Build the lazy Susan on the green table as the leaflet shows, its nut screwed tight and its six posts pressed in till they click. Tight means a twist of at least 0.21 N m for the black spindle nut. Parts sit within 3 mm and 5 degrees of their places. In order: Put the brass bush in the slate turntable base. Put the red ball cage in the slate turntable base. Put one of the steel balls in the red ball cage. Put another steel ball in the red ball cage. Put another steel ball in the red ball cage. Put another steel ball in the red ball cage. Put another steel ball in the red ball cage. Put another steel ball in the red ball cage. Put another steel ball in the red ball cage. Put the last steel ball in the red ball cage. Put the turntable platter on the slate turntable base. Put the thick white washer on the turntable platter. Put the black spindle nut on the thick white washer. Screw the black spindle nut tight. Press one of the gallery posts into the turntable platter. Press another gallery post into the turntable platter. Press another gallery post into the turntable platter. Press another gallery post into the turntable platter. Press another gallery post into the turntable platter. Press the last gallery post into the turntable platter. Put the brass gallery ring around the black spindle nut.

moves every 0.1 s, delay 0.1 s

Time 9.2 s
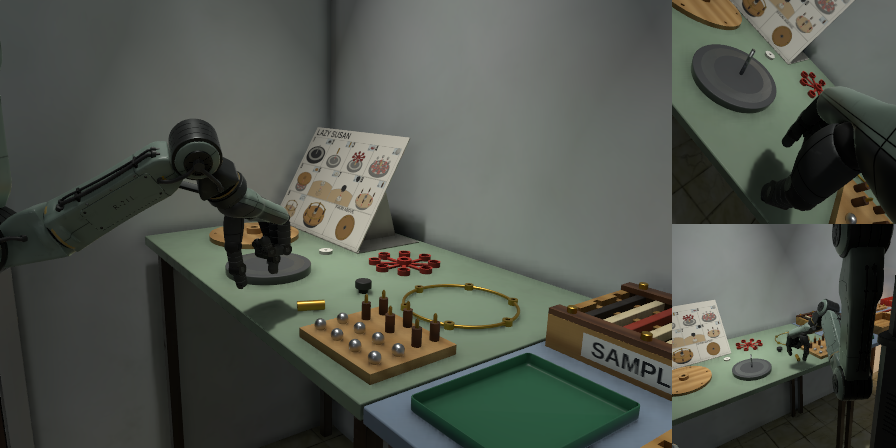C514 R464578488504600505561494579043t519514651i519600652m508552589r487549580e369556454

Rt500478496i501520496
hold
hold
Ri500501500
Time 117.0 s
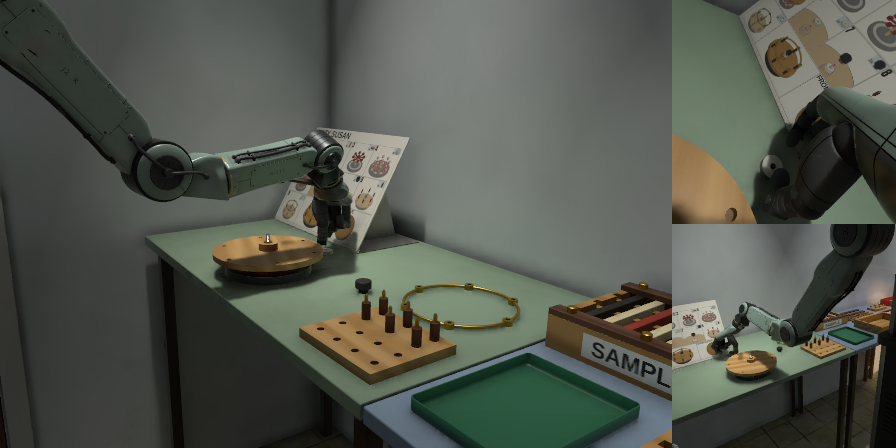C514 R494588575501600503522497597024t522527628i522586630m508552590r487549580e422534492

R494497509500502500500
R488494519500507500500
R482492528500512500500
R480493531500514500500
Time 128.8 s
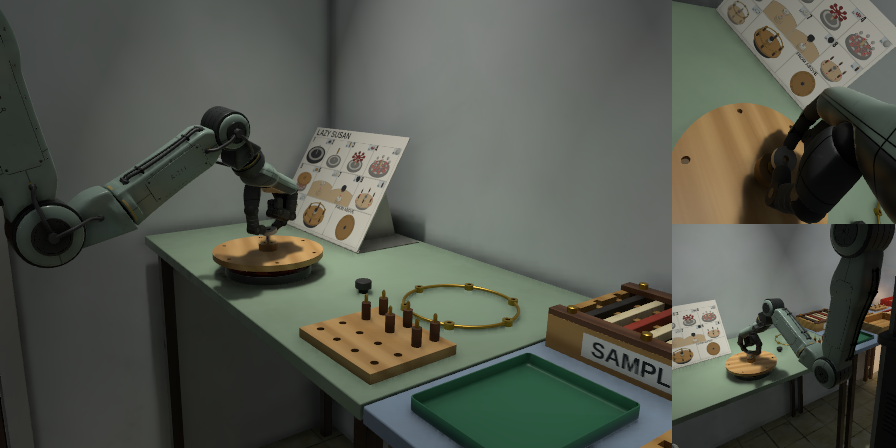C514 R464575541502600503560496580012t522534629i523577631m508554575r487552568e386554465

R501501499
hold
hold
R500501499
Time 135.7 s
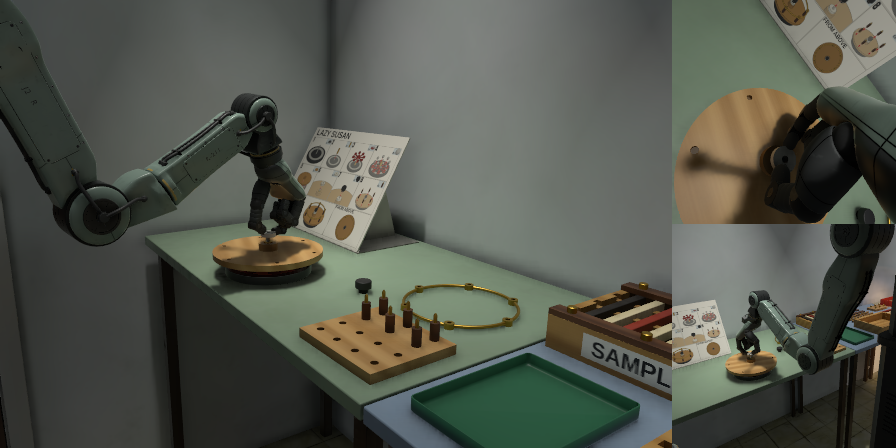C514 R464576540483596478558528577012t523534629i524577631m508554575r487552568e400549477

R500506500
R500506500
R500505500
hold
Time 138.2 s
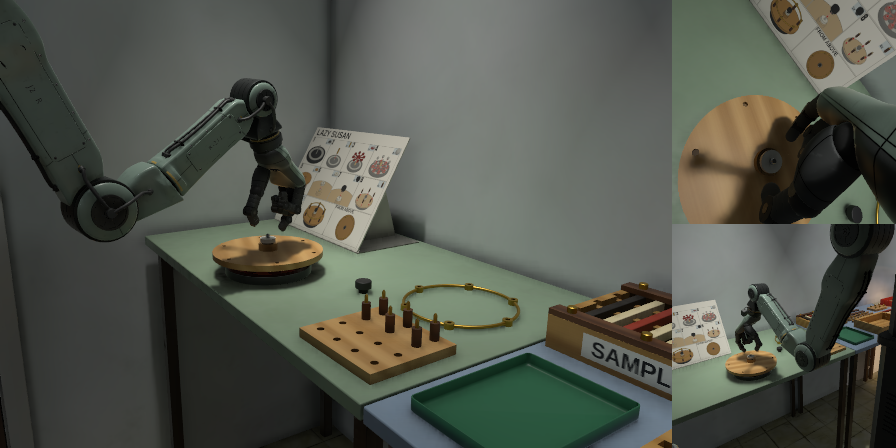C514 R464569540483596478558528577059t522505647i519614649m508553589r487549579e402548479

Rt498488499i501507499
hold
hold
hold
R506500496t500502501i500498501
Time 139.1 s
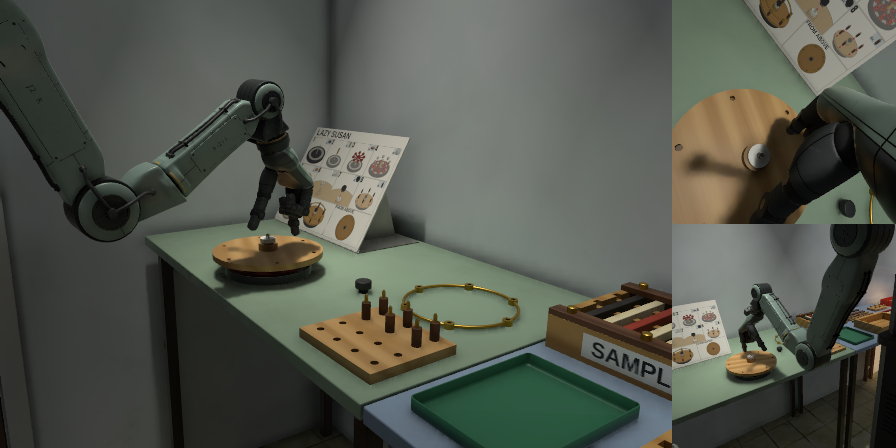C514 R472570534484597481563525574071t520493648i520614651m508553589r487549580e405548477

R539503474505516493500
R539504473505517493500t500504499i500499498
R539504473505516493500t499504499i499497499
R540504473505516492500t500507500i500493500
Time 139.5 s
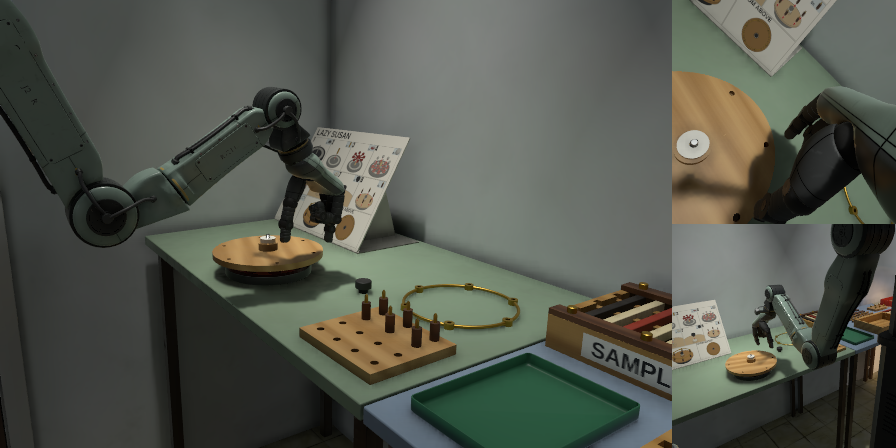C514 R489571523489599491580514558060t520502649i520609650m508553589r487549580e406549471

R541506472505516492500t500509500i500490500
R539510473504514493500t500509500i500489500
R535512477503511495500t500509500i500490500
R524514485501507497500t500509500i500496500
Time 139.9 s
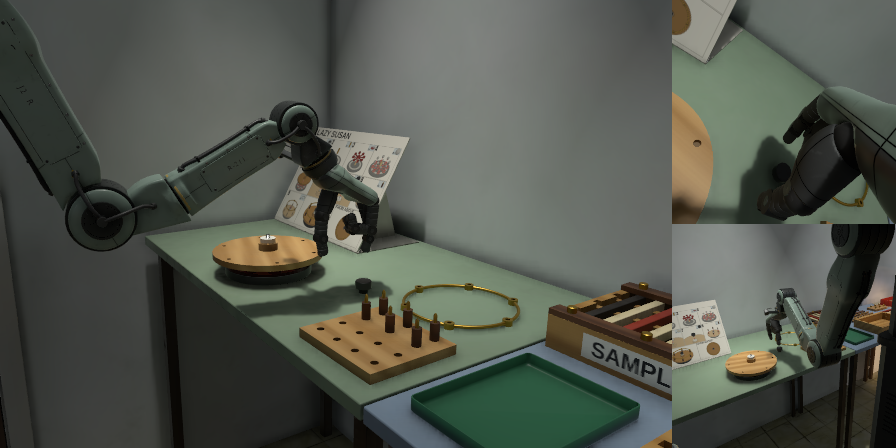C514 R507575512497600499592503540043t520512649i519597650m508553589r487549580e408548468

R512513493500503498500t500498500
R504508498t500506499i501489499m500500499r500500498
Rt500500499i500498500m500500501r500500499
Ri500499500m500500501
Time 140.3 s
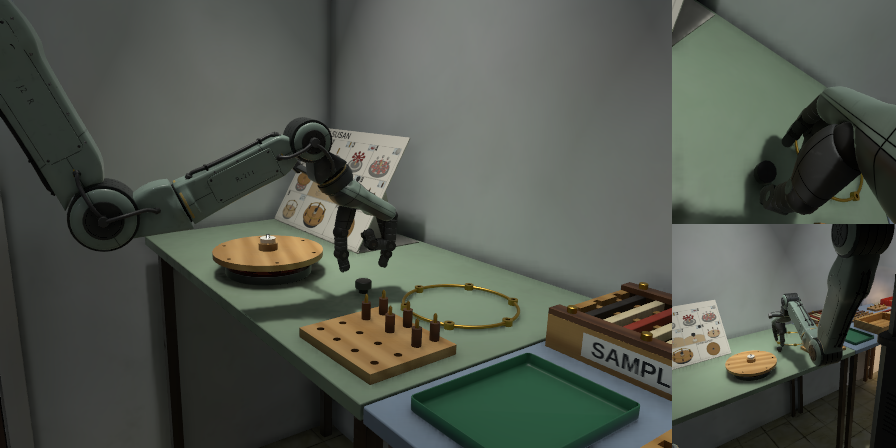C514 R512579509499600500593501536033t519518649i520589650m508552589r487549579e409548467

Rt500501500i499504500r500500501
hold
hold
R499508500t500502500i500496500
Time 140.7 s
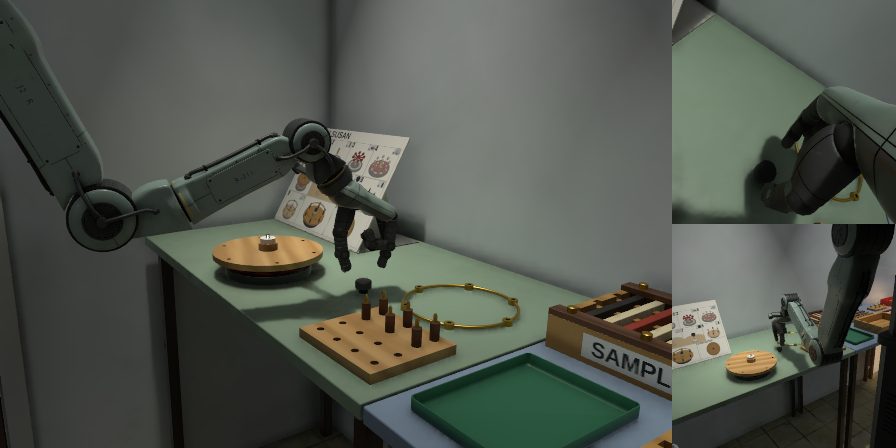C514 R512579509500600500593501536034t519519648i519592650m508552590r487549580e408548467

R499516500t500505500i500495500
R499520500t500505500i500495500
R500519500t500504500i500495500
R500514500t500504500i500495500
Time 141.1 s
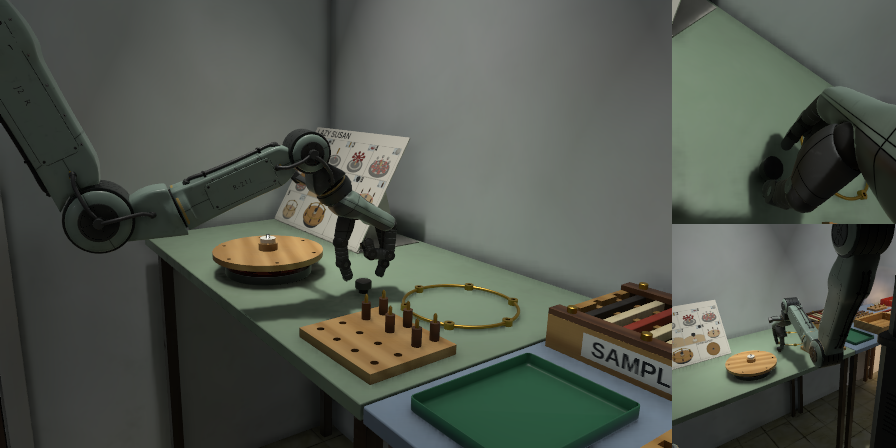C514 R512585509499600500593501536028t520523649i520588650m508552590r487549580e407549467

R500507500i500495500
R500503500t500504500i501495500
Rt500504500i501495500
Rt500504500i501495500
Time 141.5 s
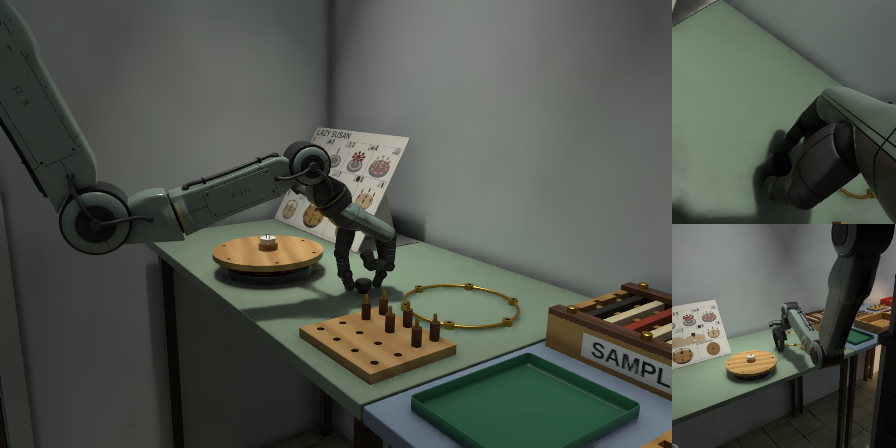C514 R512589509500600500593501536020t520528649i520581650m508552590r487549580e406549466

Rt500504500i500495500
Rt500504500i500495500
Rt500502499i500498499
Rt500506499i501494498m500500497r500500498
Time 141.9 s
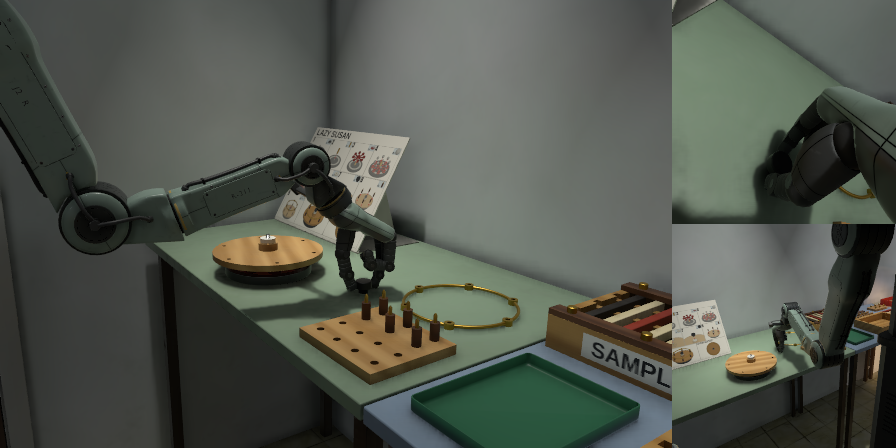C514 R512589509500600500593500536015t520531649i521578651m508552590r487549580e406549466

Rt500510498i501490497m500499496r500500496
R499499500t500511497i501489497
R499493501t501512497m500500496r500500496
R496485503500499499500i502489497m500500496r500500497
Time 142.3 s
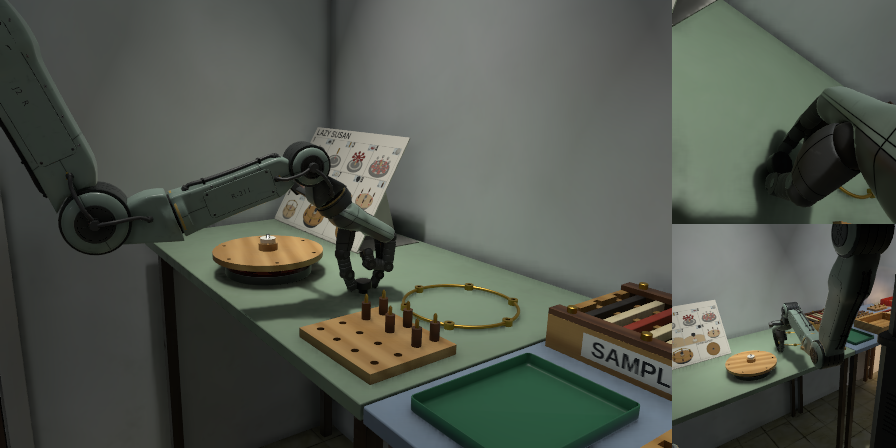C514 R512589509499600500593501536013t519532648i521577650m508552586r487549576e406549466

R486477509500496499500m500500496r500500497
R473474517500493500500m500500496r500501497
R465475523500488501500
R461479525500484501500m500500496r500501497
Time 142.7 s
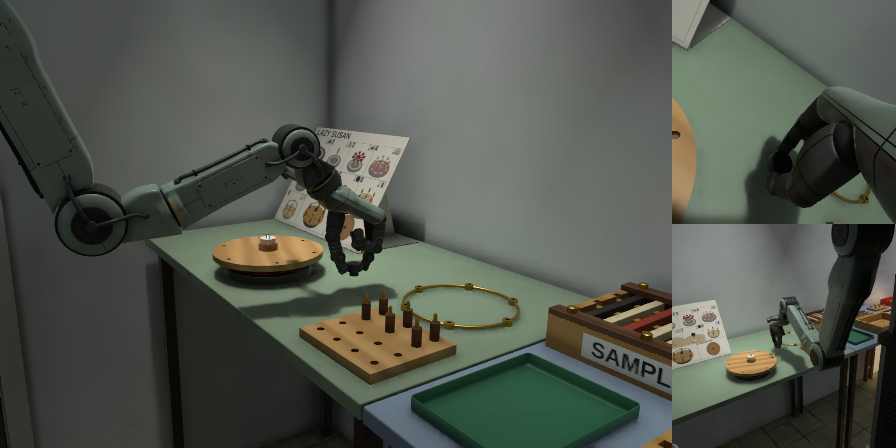C514 R506580513501600500591499541013t519532648i521577650m508552581r487549572e403550467

R460481526500483501500
R460482526500482501500m500501497r500501497
R461482526500481501500
R461482525500481501500
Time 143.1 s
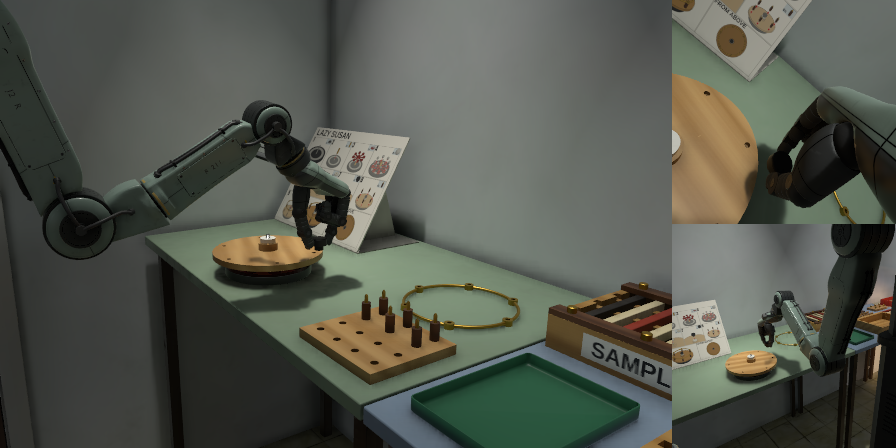C514 R489571524501600500578499562014t519532648i521577650m508552577r487550569e398552467

R460483526500482501500
R459485526500483501500
R465493522500487502500
R473502517500493502500
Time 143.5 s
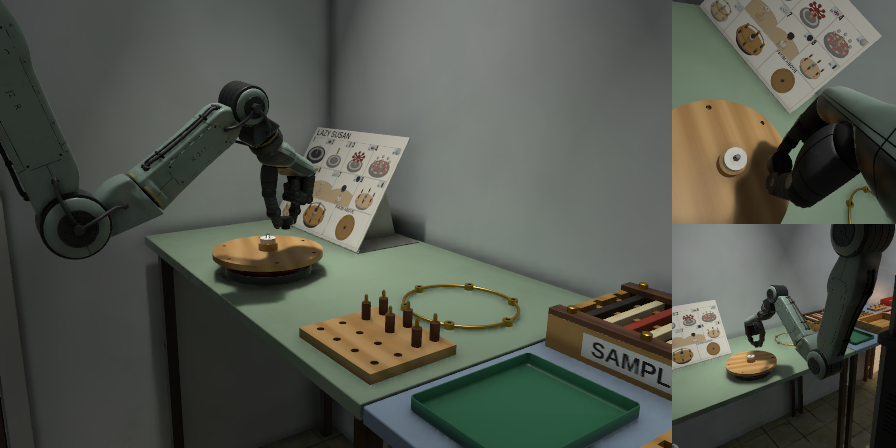C514 R471564536502600500559499581014t519532648i521577650m508553576r487551568e395552469

R485510510501497501500
R495513503
R499509500
hold
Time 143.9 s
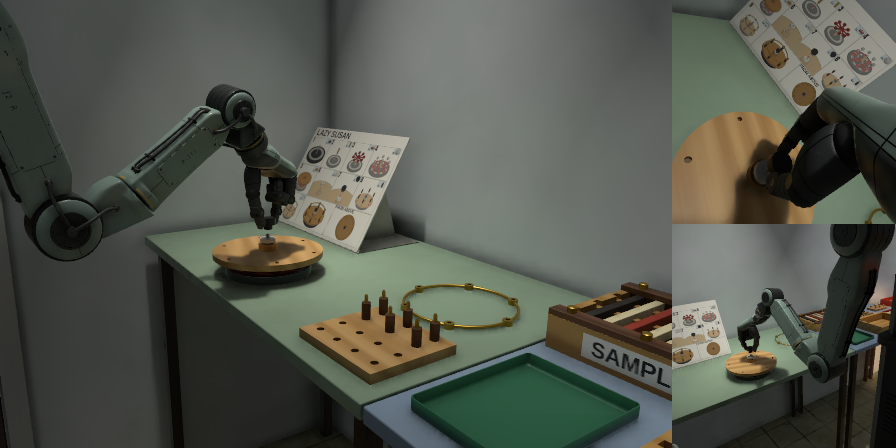C514 R464567540500600500553500585014t519532648i521577650m508553576r487551568e391553469

hold
R500501500
R500502500
R500503500
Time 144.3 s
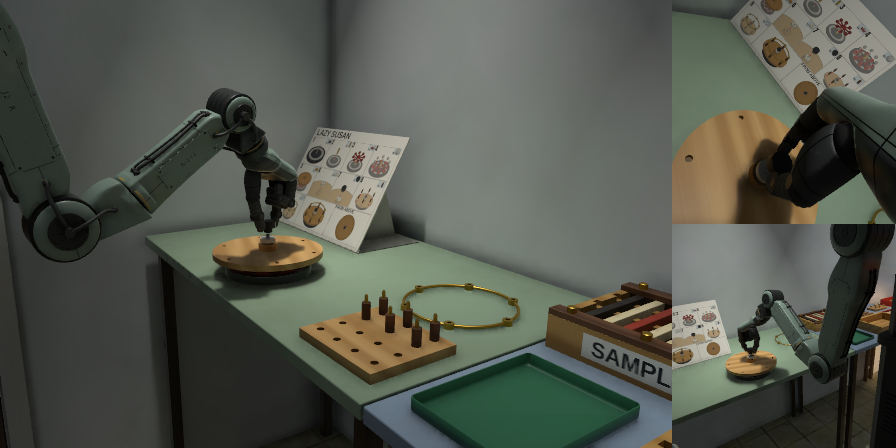C514 R464568540500600500553500585014t519532648i521577650m508553576r487551568e391553468

R500504500
R500505500
R500504500
hold
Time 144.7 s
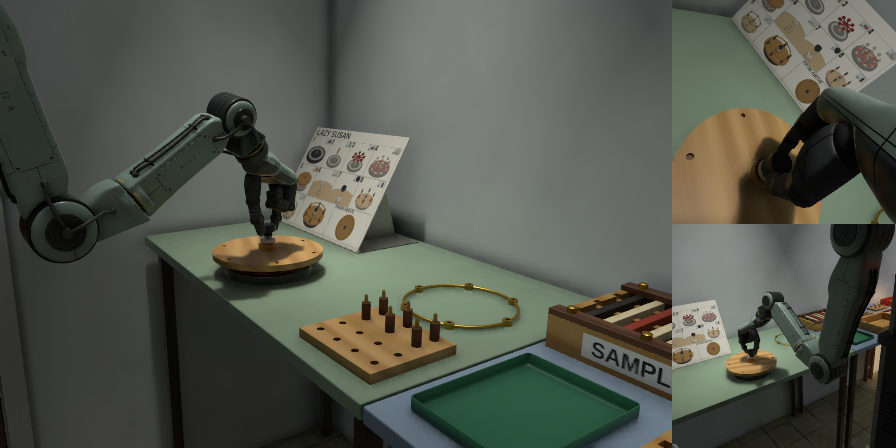C514 R464570540500600500553500585014t519532648i521577650m508553576r487551568e390553468

hold
R501501500500504500500
R501501500500510500500t502511498m500501499r500501499
R500501500500515500500
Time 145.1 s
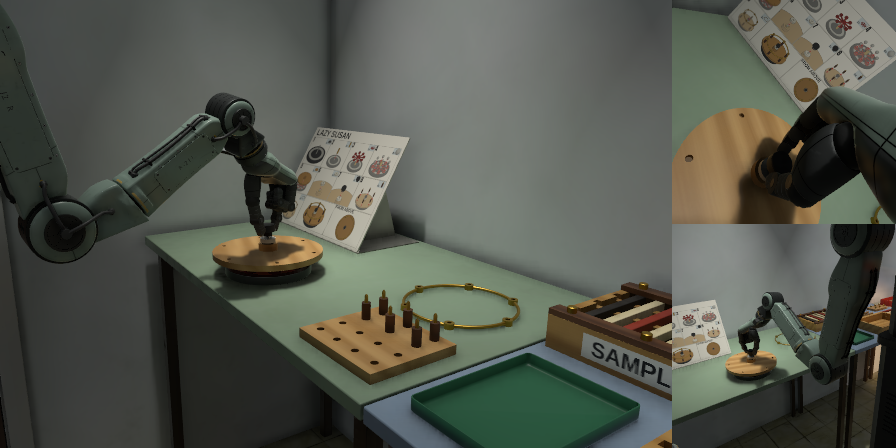C514 R464570540500600500557500582014t519532648i521576650m508553576r487551568e390553468

R500501500500518500500
R500501500500519500500
R500501500500519500500
R500501500500519500500
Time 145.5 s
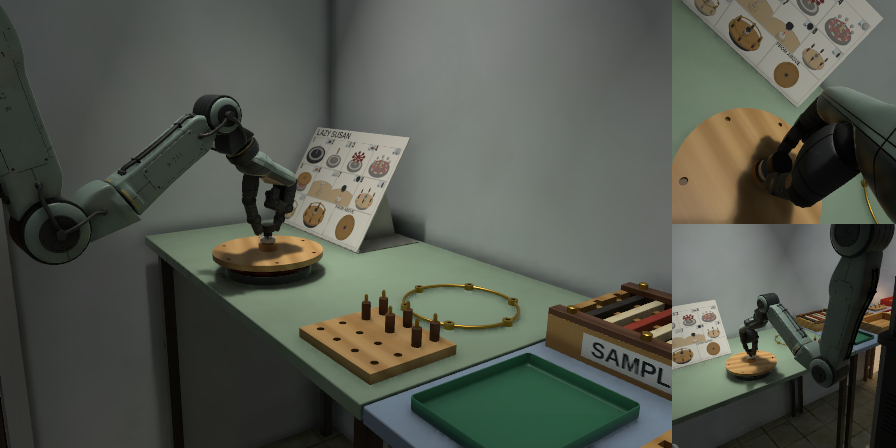C514 R464570540500600500579500561014t520532648i521576650m508554576r487552567e387554468

R500501500499518500500
R500501500499515500500
R500501500500512500500
R500501500500507499500
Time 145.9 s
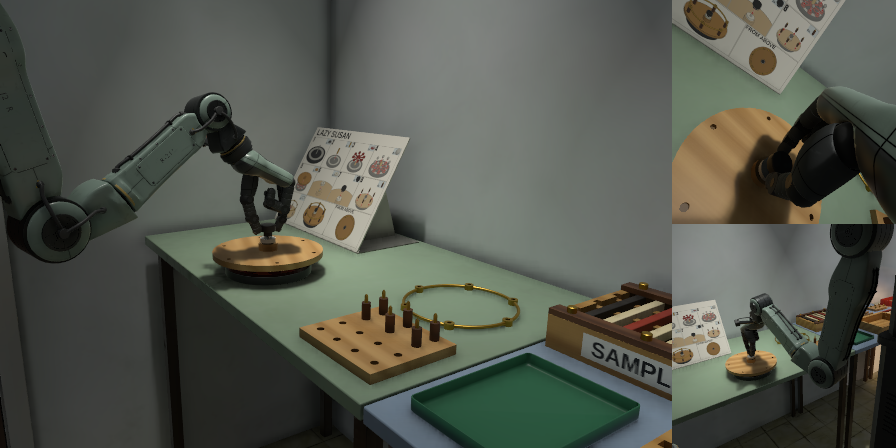C514 R464570540500600500590500543014t519532648i521577650m508554576r487552567e386554469

hold
R500501500500500500500
hold
Rt502509498i501492498
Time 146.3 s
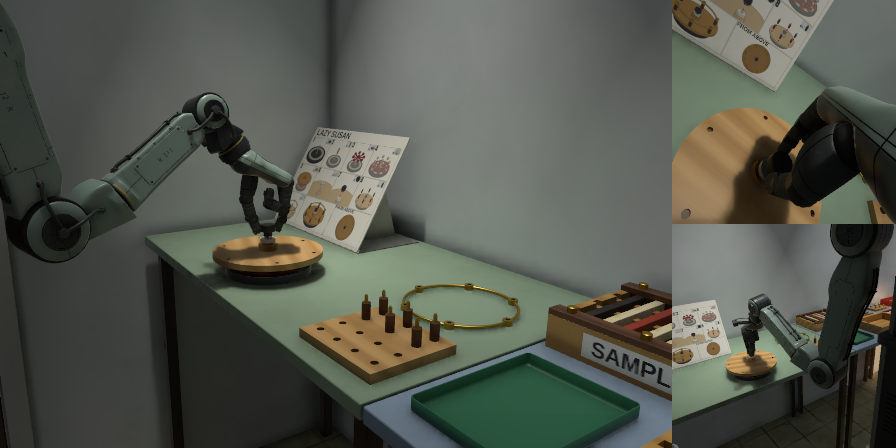C514 R464570540500600500592500539014t520532648i521577650m508554576r487552567e386554469

Rt501503500i500497500
Rt500499500i500501500
hold
Rt500499500
Rt500499500i500501500
Rt500497500i499503500
Rt500497500i499504500
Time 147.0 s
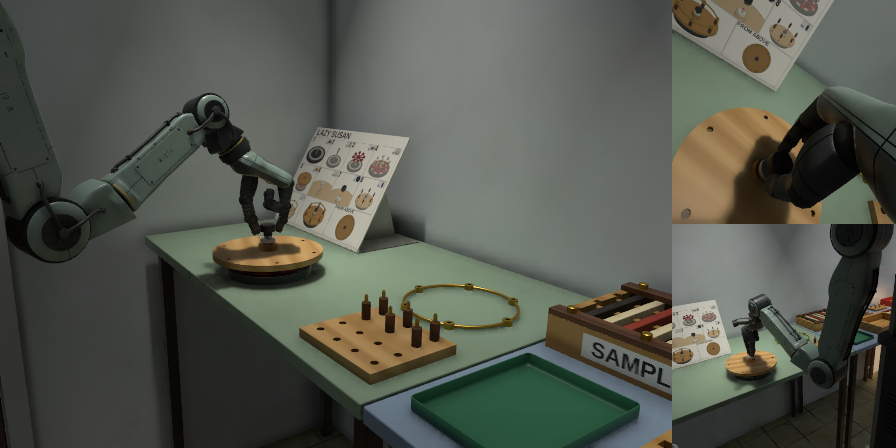C514 R464570540500600500592500539018t519529649i521579650m508554576r487552567e386554469

Rm500499502r500499502
Rt501500500i500503500m500499507r500498506
R499500502i500502500
R495499509t500501500m500500507r500499507
